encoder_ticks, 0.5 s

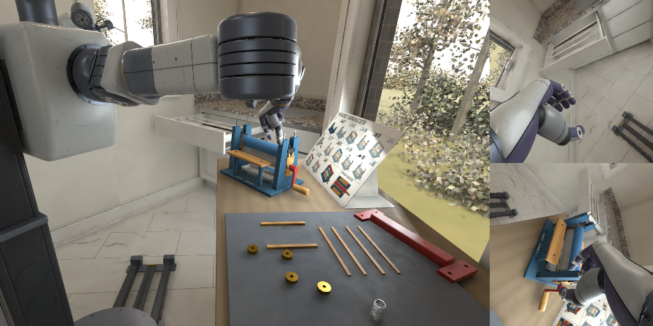R joints 64 105 -67 119 110 -45 -54, 429 -433 1057, 30 -19 -93, 56 83 1, 22, tips 15 21 125, 15 72 125, 6 43 74, -10 40 66, -21 39 59. L joints 93 73 -57 119 77 -100 51, 471 350 1219, 0 0 -100, -98 -20 0, 42, tips 15 -18 125, 21 -75 125, 4 -76 125, -12 -76 122, -27 -78 109. Torso joints 728. Base. Camera -301 -707 1258, 83 43 -35, 47 -88 4
2781,3241,1290,3408,3295,1535,1436,22,15,21,125,15,72,125,6,43,74,-10,40,66,-21,39,59,3107,2881,1402,3403,2928,908,2632,42,15,-18,125,21,-75,125,4,-76,125,-12,-76,122,-27,-78,109,728,0,0,2048

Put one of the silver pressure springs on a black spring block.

2832,3411,1103,3358,3473,1576,1163,22,15,21,125,15,72,125,6,43,74,-10,40,66,-21,39,59,3108,2880,1402,3403,2927,907,2632,42,16,-18,124,21,-75,126,4,-76,125,-12,-76,122,-27,-78,109,728,0,0,2048
